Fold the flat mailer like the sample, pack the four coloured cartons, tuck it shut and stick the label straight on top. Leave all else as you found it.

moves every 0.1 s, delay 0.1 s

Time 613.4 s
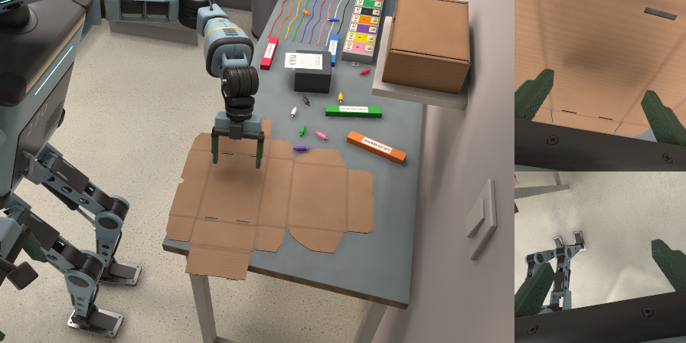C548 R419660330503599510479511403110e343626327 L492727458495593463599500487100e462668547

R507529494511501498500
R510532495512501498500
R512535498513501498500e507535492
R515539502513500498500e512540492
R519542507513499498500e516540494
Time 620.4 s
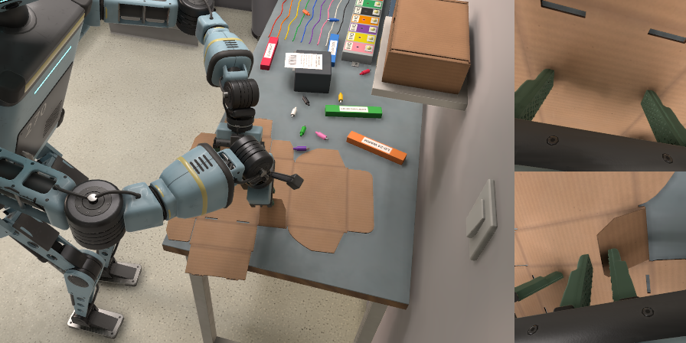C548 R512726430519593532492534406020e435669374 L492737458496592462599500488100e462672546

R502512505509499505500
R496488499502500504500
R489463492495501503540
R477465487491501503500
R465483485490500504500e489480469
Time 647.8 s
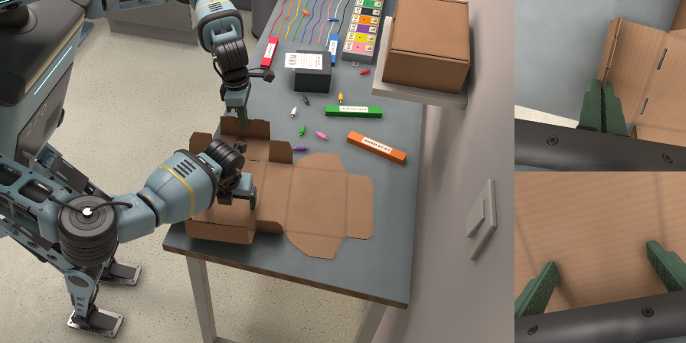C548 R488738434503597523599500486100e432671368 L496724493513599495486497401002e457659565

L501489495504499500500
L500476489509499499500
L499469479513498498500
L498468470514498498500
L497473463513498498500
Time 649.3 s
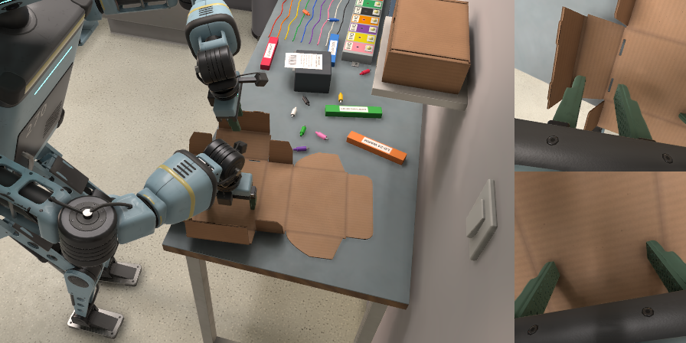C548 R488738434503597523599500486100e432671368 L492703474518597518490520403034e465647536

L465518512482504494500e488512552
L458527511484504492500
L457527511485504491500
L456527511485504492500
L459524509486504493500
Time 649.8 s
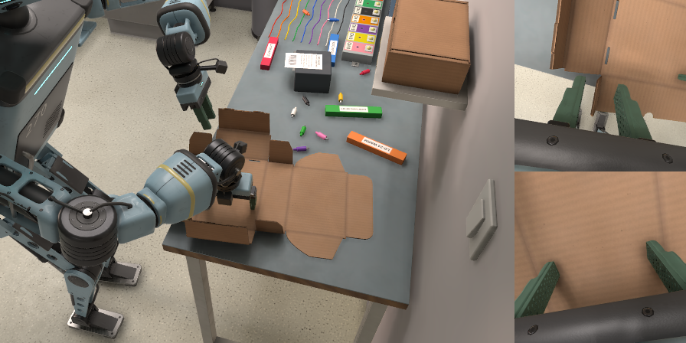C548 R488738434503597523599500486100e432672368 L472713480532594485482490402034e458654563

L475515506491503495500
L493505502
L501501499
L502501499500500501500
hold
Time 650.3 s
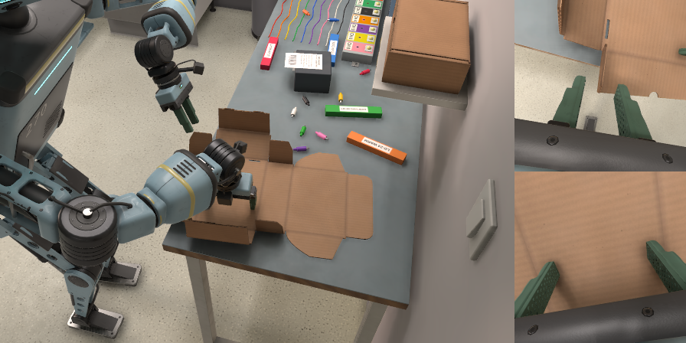C548 R488738434503597523599500486100e432672368 L462718482537589474478481404034e453661572

hold
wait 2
L503501499
hold
L503501500
hold
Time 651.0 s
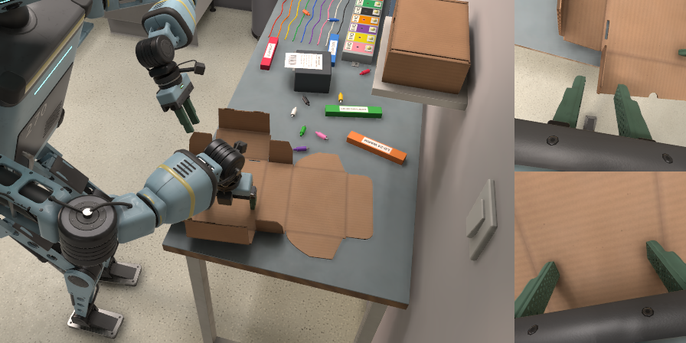C548 R488738434503597523599500486100e432672368 L463718482537589474478481404034e453661572

hold
hold
L507515495502499500500
L513527489504498500484
L513526486510496499500
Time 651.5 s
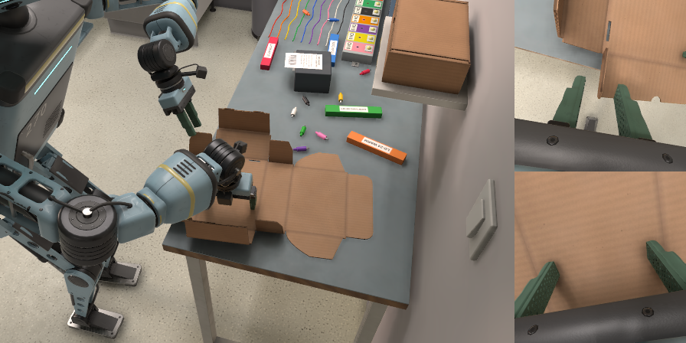C548 R488738434503597523599500486100e432672368 L464722481537590476479483404034e453662571

L509518488515494497469
L505509492511495498500e514499465
L502503497504498499500
hold
L503502501500500502500
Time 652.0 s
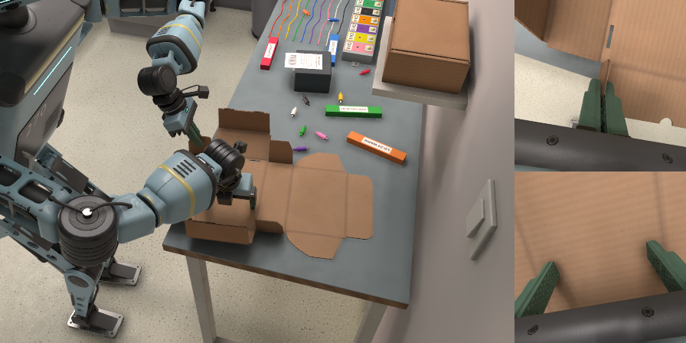C548 R488738434503597523599500486100e432672368 L467728477540591493486499401002e461665555

L506500500502500510500
L509498499505500518500
L514497498505500522500
L518496498503500521500
L525498497501499512500
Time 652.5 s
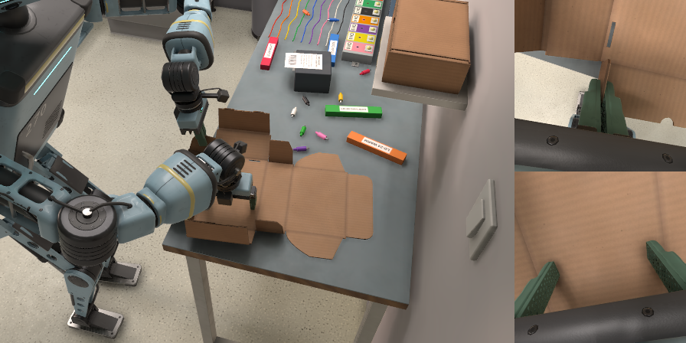C548 R488738434503597523599500486100e432672368 L470726476513599499486501401002e462662553

L530500496
L532504495499499498500
L532508495
L530513496
L527517496
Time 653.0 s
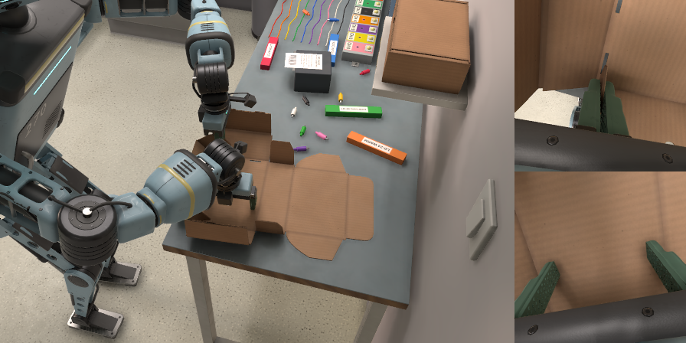C548 R488738434503597523599500486099e432672368 L482727475504600499485500401003e463662549

L522519497
L518520498
L513518498
L509516499500499498513
hold
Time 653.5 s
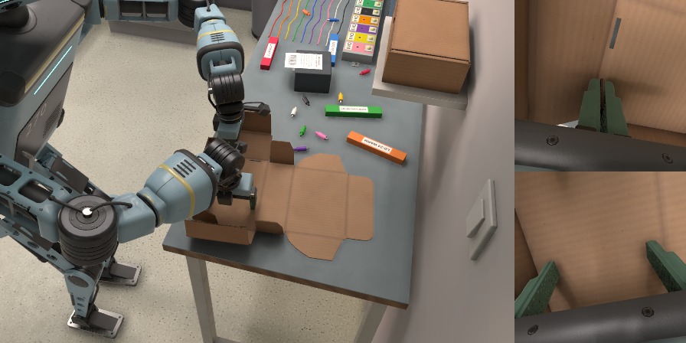C548 R488738434503597523599500486099e432672368 L490733473505600499486500401003e463666546

hold
R499515500
L501497500500500499504
L496475501
L495454503499500500500
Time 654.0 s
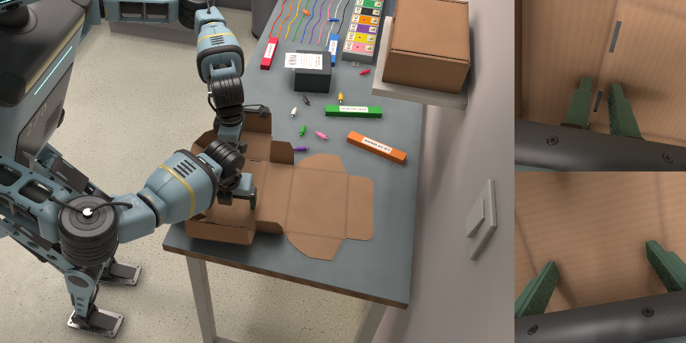C548 R488738434503597523599500486099e432672368 L490734473507600499486500401020e463667545

L510453502497500501500
L529466499495500501514e501482500
L547482497493500501500
L557494496492501502500
L557504498492501502500
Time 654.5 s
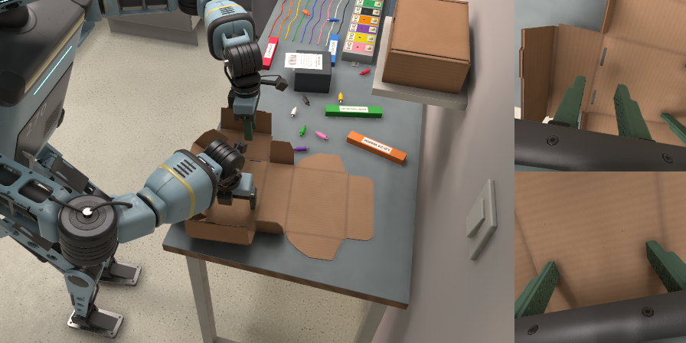C548 R488738434503597523599500486099e432671368 L503715474506599490486491401034e464657547

L555509498492500501500
L539510499495500500500
L517506500
hold
hold
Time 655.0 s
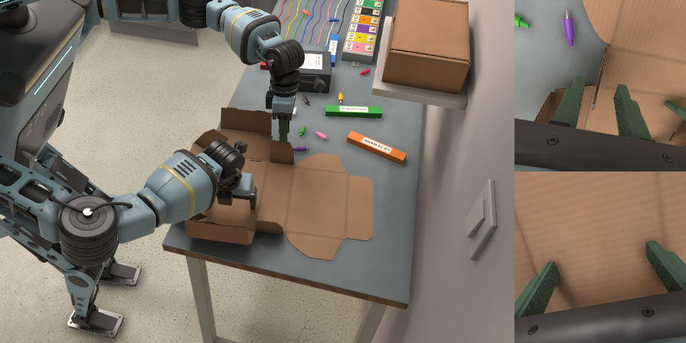C548 R488738434503597523599500486099e432671368 L522717474504598481485482403034e465661537

L501502499
hold
hold
L501502499
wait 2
L503517497498501501500
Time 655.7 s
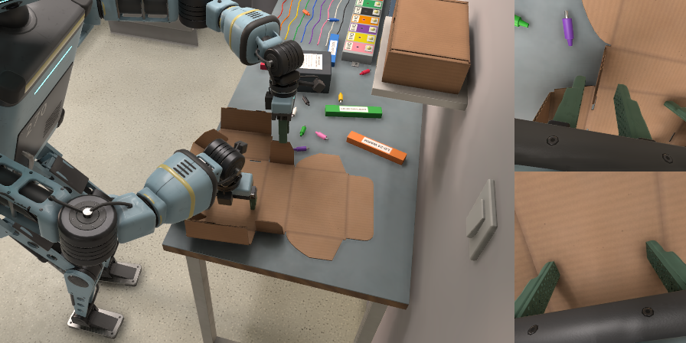C548 R488738434503597523599500486099e432671368 L522717473505598482485482403034e465661537

L505531494498501501484
L504530490508500499500
L502519487518499497471
L501509490514499497500
hold
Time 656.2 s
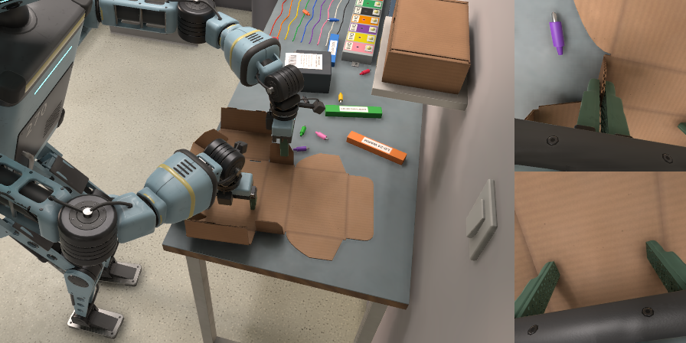C548 R488738434503597523599500486099e432671368 L523728469506600496485497401003e465665526

hold
L501502500500500499500
L499500500500500491500
L496498500498500484500
L492496502497500480500
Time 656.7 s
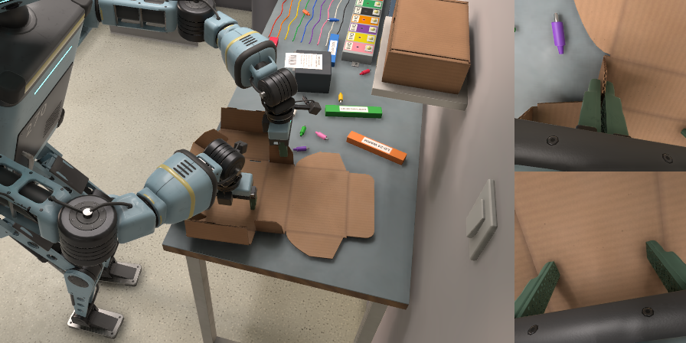C548 R488738434503597523599500486099e432671368 L522727469516599498486501401002e465664526

L487496502496501479500
L481497503497501485500
L474500504
L470505504500501503500
L469510504501501506500
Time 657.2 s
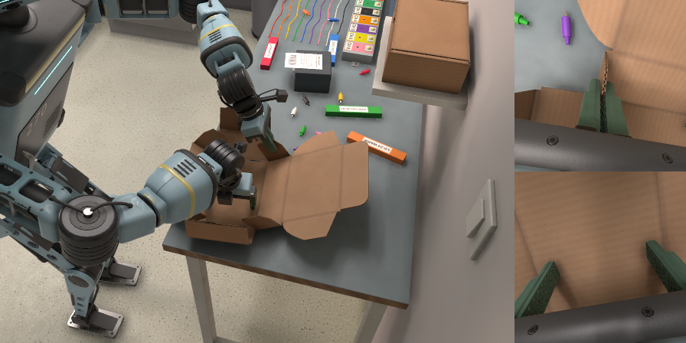C548 R488738434503597523599500487099e432671368 L514724470543590494486500401003e464661543

L471515504501501507500
L473520503501501508500
L477523503501501508500
L481524502501501508500
L488520501
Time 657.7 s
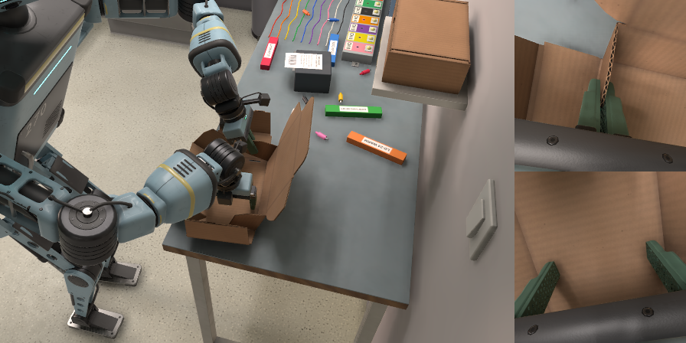C548 R488738434503597523599500487099e432671368 L503729472538592495486500401003e463663547

L494514501
hold
hold
hold
R498492501502500499497
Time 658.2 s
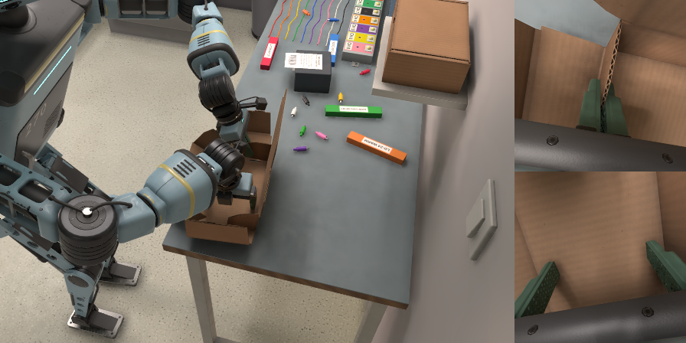C548 R488738434503597523599500487099e432671368 L500732472536593495486500401002e463664547

R496469501504501499500
R495451498504501497500
R488452493500501497500e493474481
R476462486493501495500e490470478
R466473479486501494500
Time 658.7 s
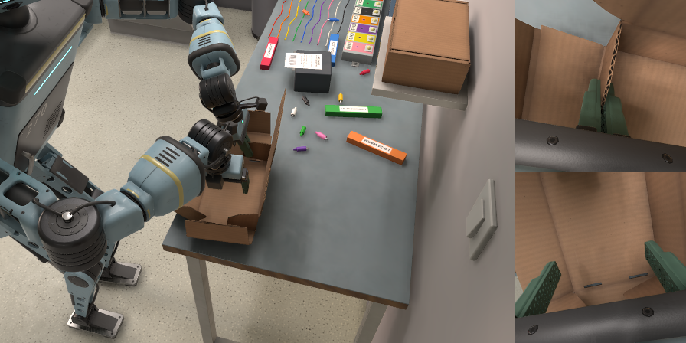C548 R483718432507597524599496485096e430664361 L500732472535594495486500401002e463664548

R462486471483501494500
R465499468483502495500
R479516476488502497500
R496527487494501500500
R511520493
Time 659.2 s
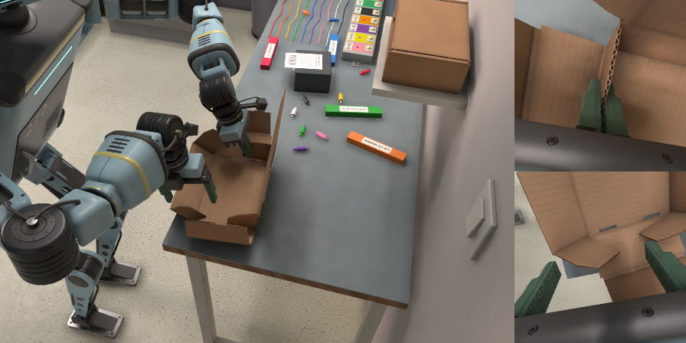C548 R467717419518598499597482485096e423655350 L500732472535593495486500401002e463664547

R521505496499500502500
R523498498500499503500
R522500498
R521503498500500502500e507498509
R519505498500501502500 Le500500499
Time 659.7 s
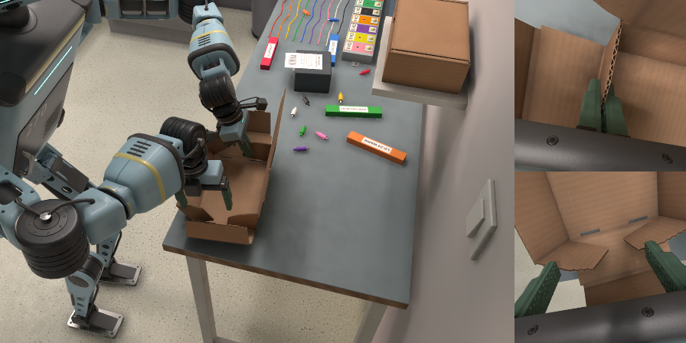C548 R476718417513599498598487486096e426657354 L500732472535593495486500401002e463664547

R517506499501501501500
R515509499501501502500
R510514499501503506500
R505519498502505509500
R502518499501503507500
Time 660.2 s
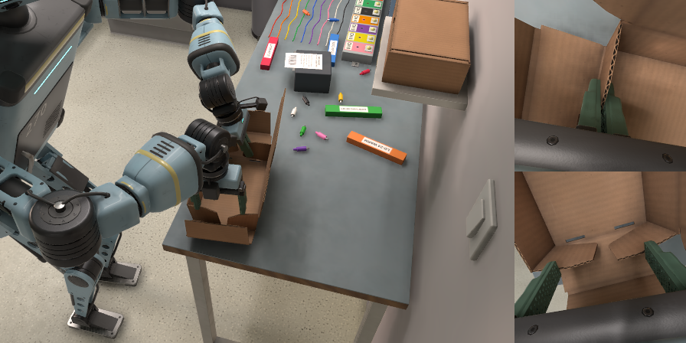C548 R483720417504600500598496483095e429657359 L500732472535593495486500401002e463664547

R500515500500501502503
R500514500500501500503
hold
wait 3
L502501500500500500500
hold
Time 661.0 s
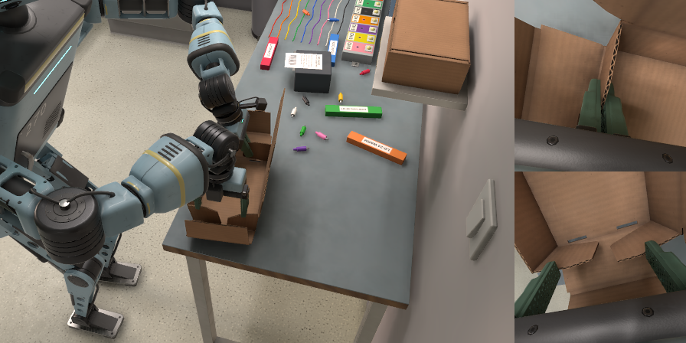C548 R483721417499600500598501480097e430658361 L500732472535593495486500401002e463664547

hold
hold
L502502499500500500514
hold
hold
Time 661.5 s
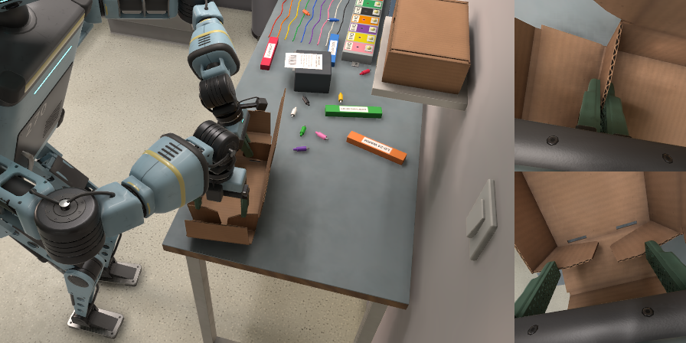C548 R484721417500600500598500480097e430658361 L500732472535594495486500401010e463664547

hold
L499493500500501501504
L496473502
L494457505
L492453511499500501500
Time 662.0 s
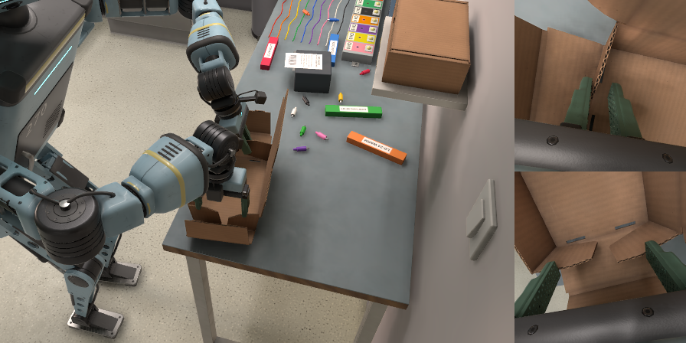C548 R484721417500600500598500480097e430658361 L499724473535594494485500401020e463661548

L490458519498501505528
L491464530497501510500
L496475539496501513500
L505490545496501513500
L512503547496501513500
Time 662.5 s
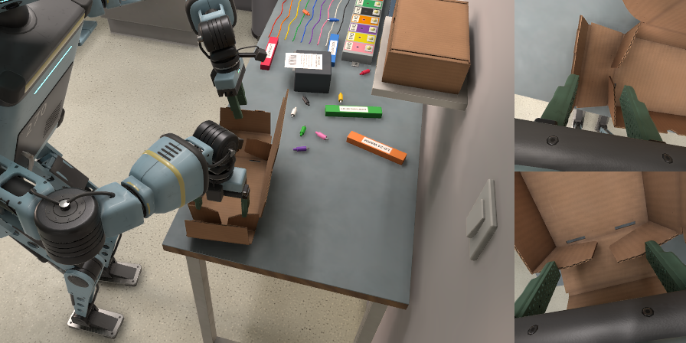C548 R484721417500600500598500480097e430658361 L495705488521597488484492402048e458651564

L515510546496501513500
L513517538496501512500e489507517
L507532518498501509500e497511504
L503545501500500506500e504518493
L500552491501500504500e507521488
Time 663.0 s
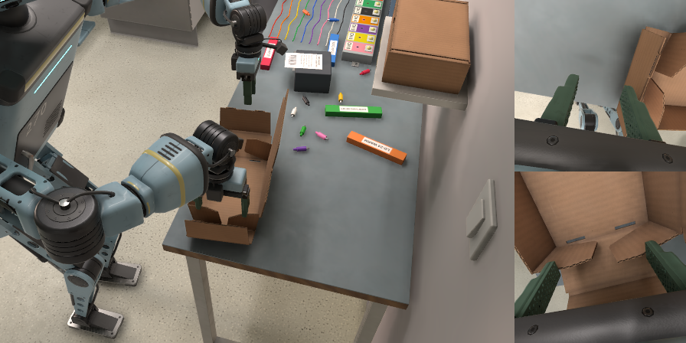C548 R484721417500600500598500480097e430658361 L499715506500598482485482403048e451656576

L500544490501500503500
L500524494
L501507498
hold
hold
